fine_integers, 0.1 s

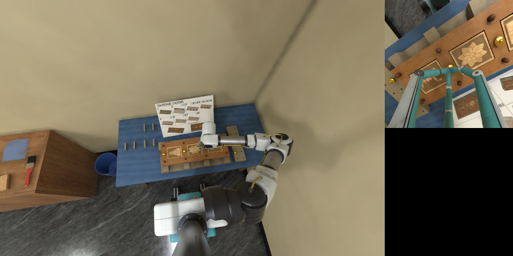R 411 -157 98, 0 0 -100, 86 51 0, 0, tips 0 -4 199, 5 4 200, -5 3 199. Base. Camera 36 -16 1231, 43 -5 -90, -13 -99 0
41103,-15717,9820,-15604,-27225,-3,0,0,-410,19921,499,378,19974,-487,272,19910,0,0,0

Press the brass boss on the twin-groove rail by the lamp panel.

40094,-19894,11697,-15617,-27241,-21,800,0,-1210,19921,1099,678,19974,-1087,672,19910,37,5,-2
